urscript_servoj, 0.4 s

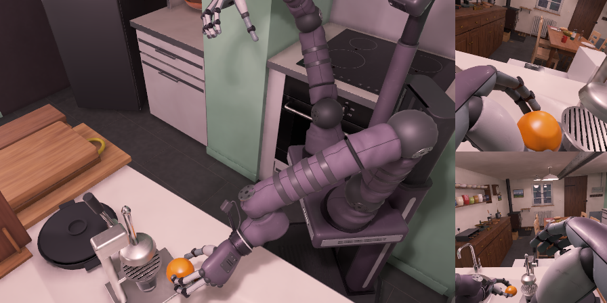R joints -107 -23 -50 84 -9 56 24, 428 -32 561, -14 76 -64, 80 46 38, 114, tips 15 -24 137, 21 109 141, 4 109 141, -13 110 136, -28 111 118. L joints -32 1 -45 120 56 -21 -7, 595 393 153, 74 -25 -63, -37 -93 -7, 54, tips 15 -5 140, 24 -72 140, 7 -77 140, -10 -36 57, -23 -36 52. Torso joints 493. Camera 525 845 953, -6 -74 -68, -100 8 1
servoj([-1.8656, -0.4073, -0.8678, 1.4717, -0.1537, 0.9702, 0.4137]) # right
rq_move(0) # right
set_thumb([0.015, -0.024, 0.137]) # right
set_index([0.021, 0.109, 0.141]) # right
set_middle([0.004, 0.109, 0.141]) # right
set_ring([-0.013, 0.110, 0.136]) # right
set_little([-0.028, 0.111, 0.118]) # right
servoj([-0.5637, 0.0202, -0.7934, 2.0969, 0.9819, -0.3624, -0.1160]) # left
rq_move(134) # left
set_thumb([0.015, -0.005, 0.140]) # left
set_index([0.024, -0.072, 0.140]) # left
set_middle([0.007, -0.077, 0.140]) # left
set_ring([-0.010, -0.036, 0.057]) # left
set_little([-0.023, -0.036, 0.052]) # left
set_torso([0.493])

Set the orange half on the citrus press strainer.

servoj([-1.8649, -0.4077, -0.8664, 1.4721, -0.1538, 0.9704, 0.4140]) # right
servoj([-0.5695, 0.0314, -0.7906, 2.0746, 1.0492, -0.3774, -0.1633]) # left
rq_move(167) # left
set_thumb([0.015, -0.017, 0.139]) # left
set_index([0.023, -0.063, 0.139]) # left
set_middle([0.006, -0.070, 0.138]) # left
